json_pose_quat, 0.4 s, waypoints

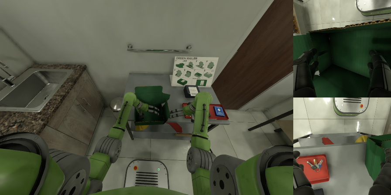R 453 -251 896, 3 17 -98, -1 98 17, 126, tips 18 -100 128, 18 101 129, -18 100 130, -18 -103 128. L 489 -9 858, 1 -56 -83, 1 83 -56, 126, tips 18 75 147, 18 -70 146, -18 -71 146, -18 78 145. Base. Camera 105 3 1573, 61 3 -79, 5 -100 0
{"right": {"position": [0.453, -0.251, 0.896], "rotation": [0.018, -0.003, 0.996, 0.088], "gripper": 0.126, "thumb": [0.018, -0.100, 0.128], "index": [0.018, 0.101, 0.129], "middle": [-0.018, 0.100, 0.130], "ring": [-0.018, -0.103, 0.128]}, "left": {"position": [0.489, -0.009, 0.858], "rotation": [0.004, 0.003, 0.957, -0.290], "gripper": 0.126, "thumb": [0.018, 0.075, 0.147], "index": [0.018, -0.070, 0.146], "middle": [-0.018, -0.071, 0.146], "ring": [-0.018, 0.078, 0.145]}, "base": [0.000, 0.000, 0.000]}

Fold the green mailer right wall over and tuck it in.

{"right": {"position": [0.453, -0.251, 0.895], "rotation": [0.016, 0.000, 0.996, 0.088], "thumb": [0.018, -0.102, 0.127], "index": [0.018, 0.104, 0.127], "middle": [-0.018, 0.102, 0.128], "ring": [-0.018, -0.103, 0.129]}, "left": {"position": [0.486, -0.012, 0.848], "rotation": [0.001, 0.000, 0.951, -0.309], "gripper": 0.098, "thumb": [0.019, 0.074, 0.147], "index": [0.018, -0.039, 0.150], "middle": [-0.018, -0.040, 0.150], "ring": [-0.018, 0.079, 0.145]}}
